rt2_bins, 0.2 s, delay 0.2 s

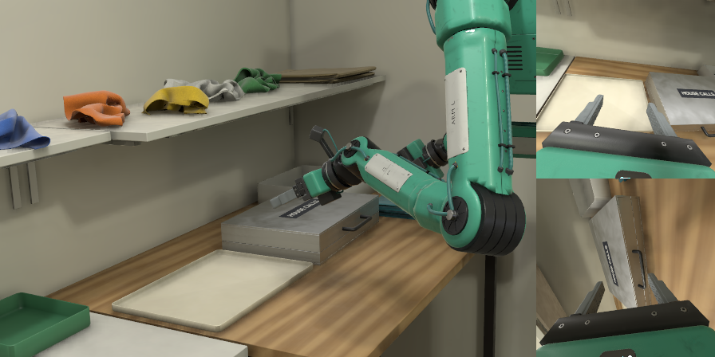R 390 -229 155, 82 3 -58, -58 -1 -82, 80. L 462 172 205, 88 -12 -46, -13 -99 0, 80. Base. Camera -279 1518 585, 50 -84 -21, -87 -50 -4

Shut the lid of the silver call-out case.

1 128 128 128 128 128 128 69 128 128 128 128 128 128 70 128 128 128
